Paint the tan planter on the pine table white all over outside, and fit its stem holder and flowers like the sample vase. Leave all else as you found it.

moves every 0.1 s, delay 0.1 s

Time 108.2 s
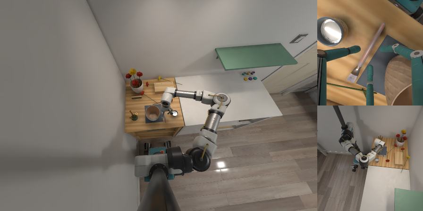C566 R513749341501600498401501489050t500469700i527516700m473516700e597656326

R498528499501499496500
R498527500501499497500
R499522499500499498500
R499516499
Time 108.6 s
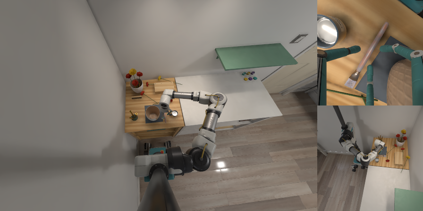C566 R513757341505600499401505488050t500469700i527516700m473516700e593659328

R499509499
hold
hold
hold
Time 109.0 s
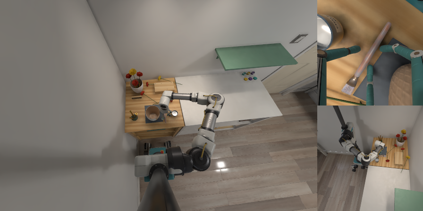C566 R513762341506600498401505488050t500469700i527516700m473516700e592661329

hold
Rt500511501i498499500m499501500
Rt500512501m504498500
Rt500513500m507497500
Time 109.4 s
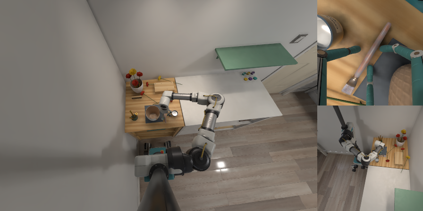C566 R513762341505600499401505488048t500472700i527515700m472516700e592661329

Rt500515498m509496500
Rt500515498m507497500
Rt500512498m502499500
Rt500515496m497500499
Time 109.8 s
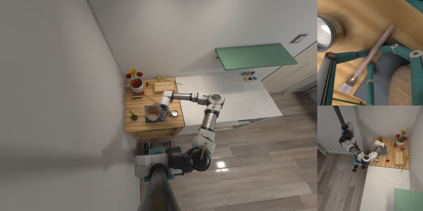C566 R513762341505600498401505488029t500491700i525515700m480513700e592661329

Rt500518494i499497499m492501499
Rt500520493i499493499m489499499
Rt500519491i499489498m488495499
Ri499485498m488491500
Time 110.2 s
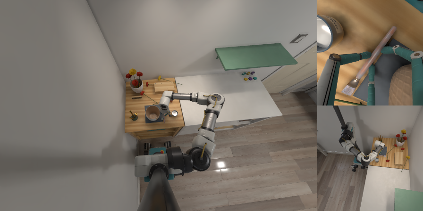C566 R513762341506600498401505488030t500498699i525519700m476518699e592661329

Rt500516491i499481497m490487501
hold
R499497500
R500489499
